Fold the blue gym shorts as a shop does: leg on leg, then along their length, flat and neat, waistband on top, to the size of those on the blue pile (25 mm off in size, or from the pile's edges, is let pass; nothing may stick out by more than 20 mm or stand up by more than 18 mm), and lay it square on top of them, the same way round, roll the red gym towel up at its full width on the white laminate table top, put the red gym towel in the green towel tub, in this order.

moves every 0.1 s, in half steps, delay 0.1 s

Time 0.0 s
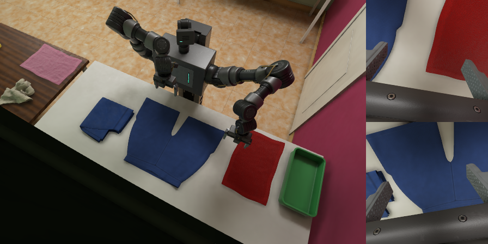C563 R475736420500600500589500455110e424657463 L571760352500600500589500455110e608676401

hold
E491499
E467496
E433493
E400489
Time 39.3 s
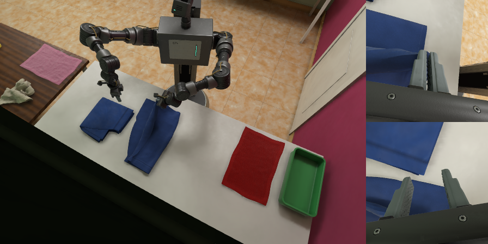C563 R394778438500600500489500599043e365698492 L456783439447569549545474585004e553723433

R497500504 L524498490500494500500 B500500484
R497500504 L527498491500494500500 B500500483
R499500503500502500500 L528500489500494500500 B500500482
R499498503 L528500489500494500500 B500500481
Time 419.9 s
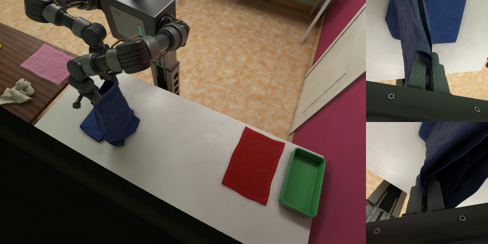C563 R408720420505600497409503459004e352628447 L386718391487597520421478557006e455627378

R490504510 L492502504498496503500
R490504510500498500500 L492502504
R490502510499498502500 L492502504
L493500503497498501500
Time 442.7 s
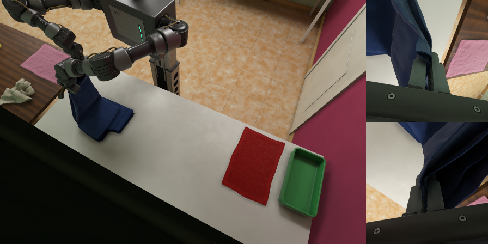C563 R348751460495600498417495445004e302652481 L332747428461589524421455541006e416662399

hold
hold
hold
hold
L499498497
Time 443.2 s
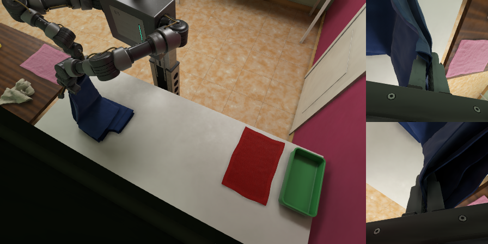C563 R348751460495600498417495445004e302652481 L332747428461589524421455541006e416662399

hold
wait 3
R508510498 L509508494
R515518496502500501500 L517518490501498503500
R522522493502500504500 L522524486
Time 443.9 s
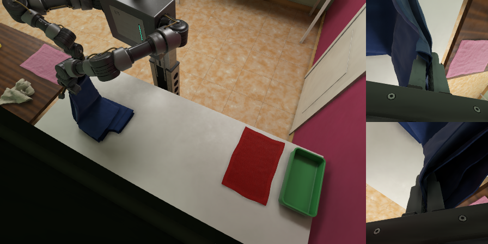C563 R349752460495600498417495445003e303653480 L332749428461589524421455541006e416662399

R521522490 L523522484502498504500
R523522491502502504500 L524522483e519506476
R522522493 L525524485501500503500e519508476
R521522495501500503500 L522524486
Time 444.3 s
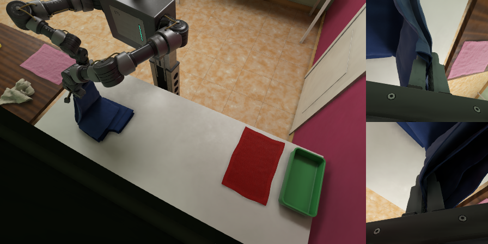C563 R354757457493600500417494445004e308658471 L338754425459588525421452539006e421665393

R521524495501500503500 L522524489501500503500
R522524493502500504500 L522522486
R523524491502500504500 L525524485501498503500
R523522491502500504500 L524524483501498503500
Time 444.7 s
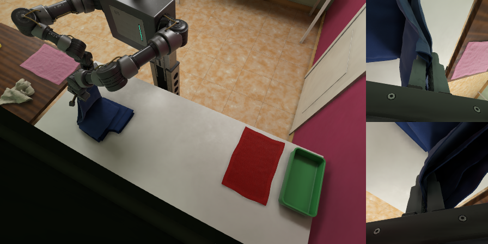C563 R357762456491600501417493445004e312661466 L341758423458587525422451539006e423668390

R522522493 L523524484501500503500
R522522493501500503500 L522522486501500503500
R522524493501500503500 L523522487
R522524493501500503500 L525524485499498504500
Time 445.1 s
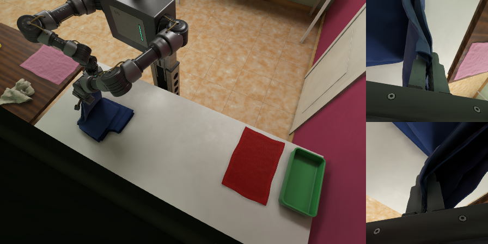C563 R362767453489599502417492445004e319667459 L346764421457586526423450539006e429672385

R523524491501500503500 L526524484
R526522491502500504500 L526524484502500504500
R526524491 L526524484502500504500
R526524491 L526524484
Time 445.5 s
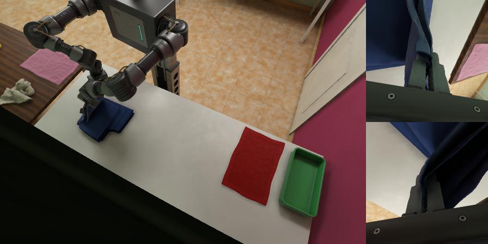C563 R366771451487599503417491444004e323670455 L351768418455585527424448538006e432675382

R524524493501502503500e533520477 L525524485501498503500
R524522493e536516476 L525522485501500503500
R524522493501500503500 L526522484499500504500
R524522493501500503500 L526522484
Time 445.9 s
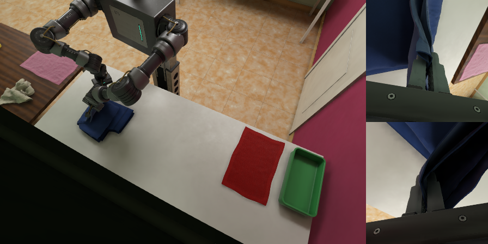C563 R371776449486599503417490445004e331675449 L356773416453584528425446538006e438680378

R524524493501500503500 L525524485501498503500
R523522491501500503500 L522522486502498504500
R522522493 L523522484
R522520493501500503500 L522522486501500503500e521512490
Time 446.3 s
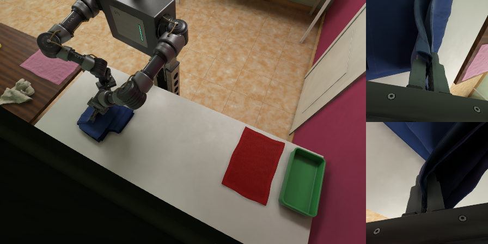C563 R376781447484599504418489444004e337679446 L361778413452583529426444537006e443684376

R522520493 L520520485499500504500e521510490
R521520495501500503500 L520520485
R519520496 L522520486501498503500
R518518495502500504500 L521520487502498504500
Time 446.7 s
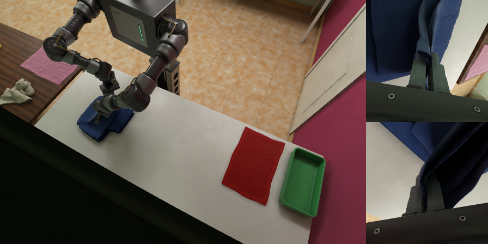C563 R380785445483598504418488444004e342683444 L366782411450582530427442537006e447687374

R518518495 L519520486501498506500
R519518494 L519520486
R518518495501502503500 L520520485499500504500
R518516495 L519518486502500504500
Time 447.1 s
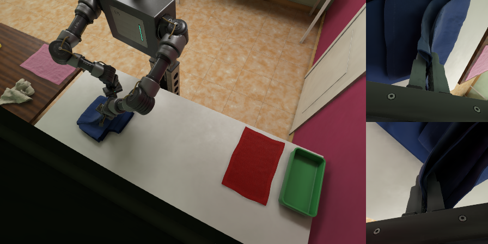C563 R383789443481598506418487444004e347686442 L370786409448580530429440536006e452690373

R517516497501500503500 L518518488
R518516495 L519518486499498504500e531526494
R517516497502500501500 L516518487499498504500e535530495
R517516497502500504500 L516518487501500506500
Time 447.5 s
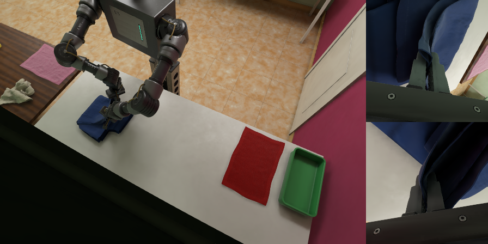C563 R386792441480598506418487444004e351689441 L373790408446578531430438535006e457695372

R517516497 L516518487
R515516496 L516516487499498504500
R515514496502502501500 L516516487499498504500
R514514497501502503500 L516516487
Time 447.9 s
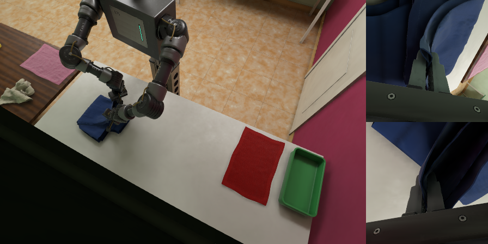C563 R389795440478597507418486444004e355692440 L376793406445577532431436535006e460698372

R514512497501500503500 L513516487501498503500
R510508500 L510510490501498503500
hold
hold
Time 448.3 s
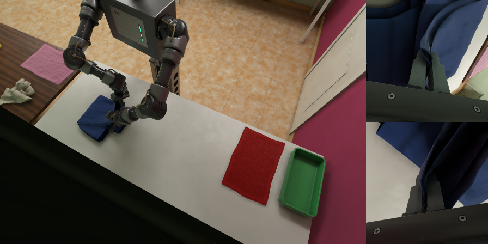C563 R391797439477597508419485444004e359694440 L379796405443575533433434534006e464701371

L498500496
R501500506
hold
hold
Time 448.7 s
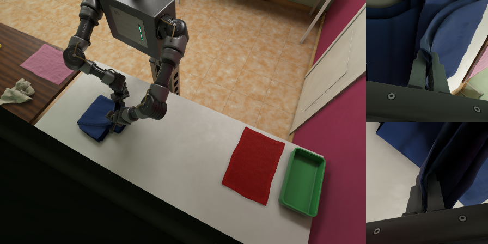C563 R391797439477597508419485444004e359694440 L379796405443576533432435534006e464701371

hold
hold
R495480507499500497500 L491478499498500496500
R490460510496500495500 L484456501494500491500
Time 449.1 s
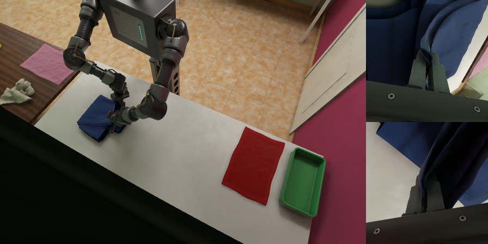C563 R391796439478597507419486444004e358693440 L378795405444576533432435534006e463700371

R486448510496502492500 L481442504492498490500
R487446513497502493500 L479444505492498490500
R488444511497500493500 L481444504493500488500
R490444508497500493500 L483442503493500488500e461436500
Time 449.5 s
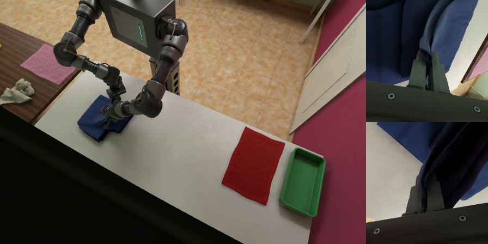C563 R388787440482598505418488444004e352687441 L375785407449581530428441536006e459692370

R491444506497500493500e471448504 L486440503492500487500
R494442505497500493500e480436501 L486440503492498487500
R494440505497502493500e484430501 L485438504493498488500
R497438505497502493500e483430503 L488438504493500488500
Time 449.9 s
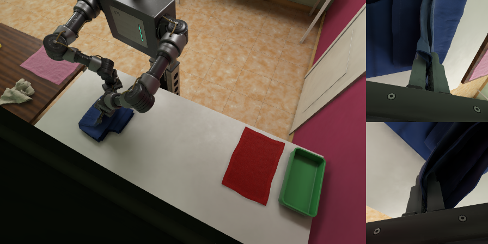C563 R386774441487599503417491445004e344673441 L372772408457586526423450539006e450677371

R498438503497502493500 L489438502495502489500
R498436499497504493500 L487436501497504491500
R499434497498506492500 L486434500496506492500
R498432496498506492500 L485430497496506492500
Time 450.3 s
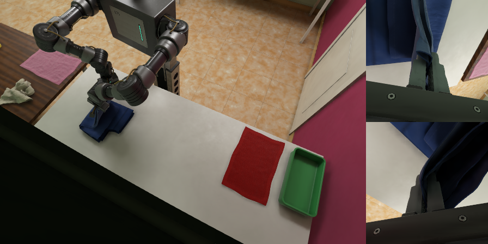C563 R386763441492600501416493446004e341664443 L370761409462589525421455541006e447668372

R496432495498504492500 L486428495497506491500
R496430492498504492500 L486428493497506491500
R495428489500506493500 L486428493497506491500
R493430488500506493500 L485430490498506492500
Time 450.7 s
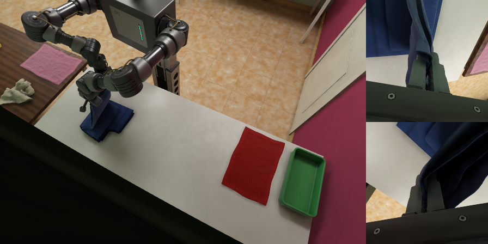C563 R385747439498600500414499450003e333650449 L366745408470592524420461546006e442654376

R495432487498506492500 L486434488498506492500e485442521
R495432487498504492500 L486434488497506491500
R495436487497504493500 L489438488497506491500
R493438485499506494500 L490442486497506493500
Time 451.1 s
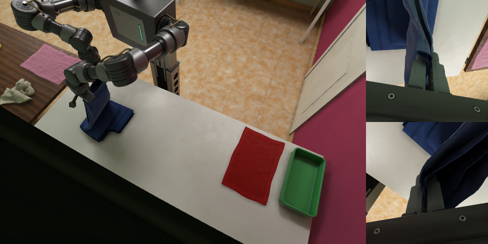C563 R383734436504600499412503452003e328640455 L364732406477594525420467550006e439643381

R495440482502508494500e492456526 L492444483499506494500
R499440477503508495500 L493448478502508497500
R503442471505508496500 L496452473504510498500
R506444466505510496500 L497454469503512499500
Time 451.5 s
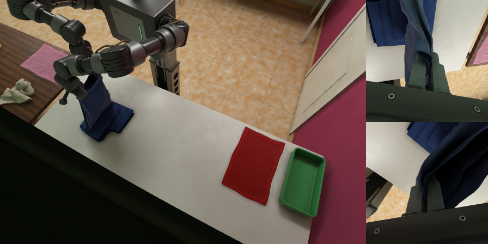C563 R383723432507600500410506456004e327634459 L362723402480594527422468553006e438638383

R510444461505510496500 L498454467503512499500
R509446458504510498500 L499456466504510498500
R512448457504510498500 L501458467504510498500
R514450459505510496500 L501460467504510498500
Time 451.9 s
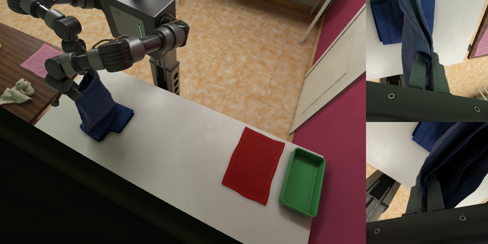C563 R385711423510599503408510463003e332626460 L362713395484593532426467559006e437633386

R514450461505508496500 L501460467504510501500
R512454465504508498500 L504462469504510501500
R513456467504506498500e537464499 L505462472503508499500
R511456469e542456502 L505462472
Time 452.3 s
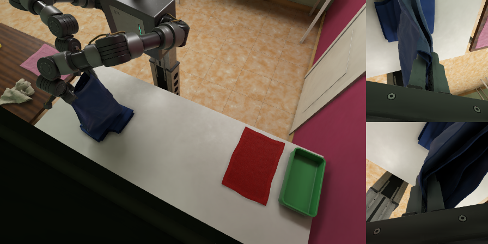C563 R387702416513599506406514468004e338621459 L363705389486592536430465562006e436630389

R511458473501502498500e539462503 L505464475500502500500
R511460473501502498500 L508464474500502500500
R510462475 L510466475
R511464476501502498500 L510466475502502501500
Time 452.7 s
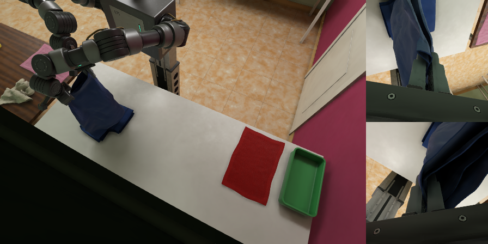C563 R389693410514599507406515469004e345615459 L364698384487592537430465563006e435627392

R512468479 L510470478
R515470481503502499500 L511472481
R516474484502502501500 L514474483499502502500
R516478487 L515476486
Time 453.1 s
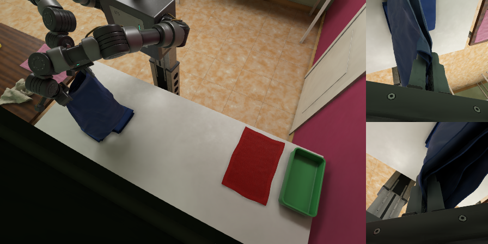C563 R391688406515599508406517470004e351612458 L367693380487592538431464563006e436624392

R517478490499502502500 L516478487
R517480490 L515480489
R516482491 L515482489
R514484490499500502500e528484502 L513482487497498501500
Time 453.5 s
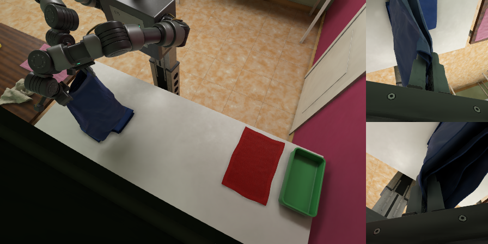C563 R394684404514599508406516470004e356610457 L370689378487592538431464563006e438621392

R516486491e528482505 L515484489
R517488492e525486503 L516486491
R512492496499502502500e516494501 L511492495499500502500
Re506498502
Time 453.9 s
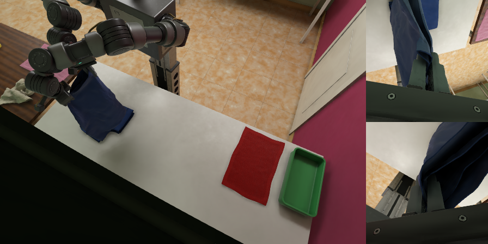C563 R397681402514599507406515470004e361607457 L373686376486592537431464563006e441619392

L499500497
hold
hold
R502500501
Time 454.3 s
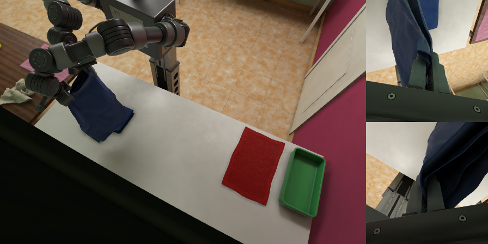C563 R397682402514599507406515470004e361607458 L372686376486592537431464563006e441619392

hold
hold
hold
hold
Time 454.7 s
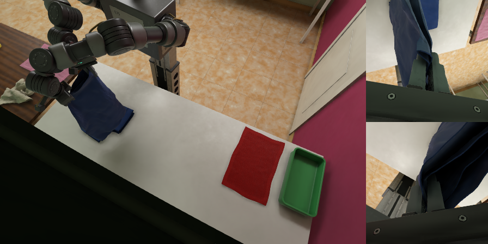C563 R397682402514599507406515470004e361608458 L373686376486592537431464563006e441619392

hold
hold
hold
hold
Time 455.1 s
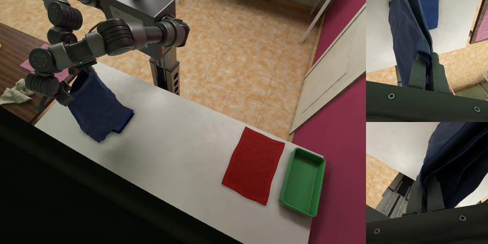C563 R397682402514599507406515470004e361608457 L373686376486592537431464563006e441619392

hold
hold
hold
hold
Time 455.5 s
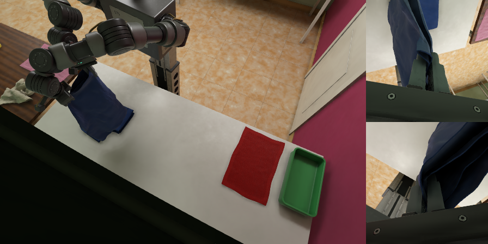C563 R397682402514599507406515470004e361608457 L373686376486592537431464563006e441619392

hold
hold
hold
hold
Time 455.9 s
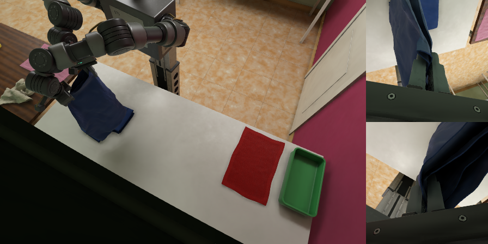C563 R397682402514599507406515470004e361608457 L373686376486592537431464563006e441619392

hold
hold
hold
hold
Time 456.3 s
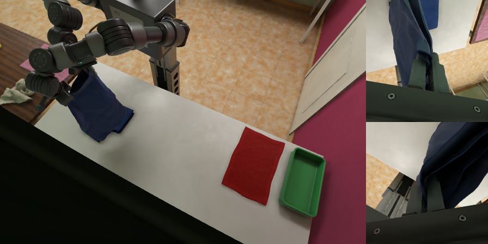C563 R397682402514599507406515470004e361608457 L373686376486592537431464563006e441619392

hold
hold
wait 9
R501508498 L501508498
R504516498 L503516495
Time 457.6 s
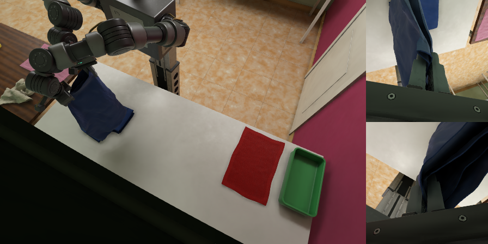C563 R397682402514599507406515470004e361608457 L373686376486592537431464563006e441619392

R504522498 L503522495
R504522498 L503522495
R503520499 L502522497
R502520501 L500520500
